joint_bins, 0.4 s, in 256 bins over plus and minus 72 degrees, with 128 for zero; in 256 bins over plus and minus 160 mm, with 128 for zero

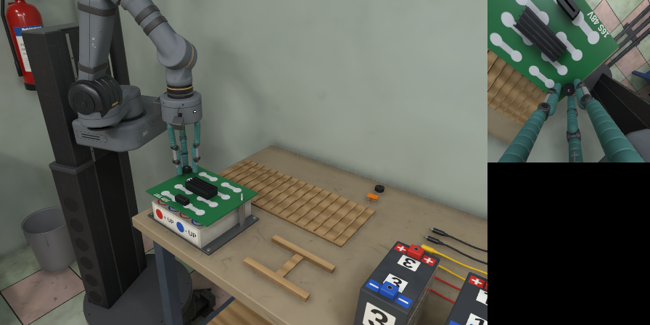R joints 69 -78 6 136 -11 44 -160, 348 -111 95, 0 0 -100, -39 -92 0, 33. Torso joints 751. Base. Camera 816 -867 563, -33 82 -46, 93 37 0

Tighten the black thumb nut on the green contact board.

127 129 128 128 128 128 137 28 128 128 128 128
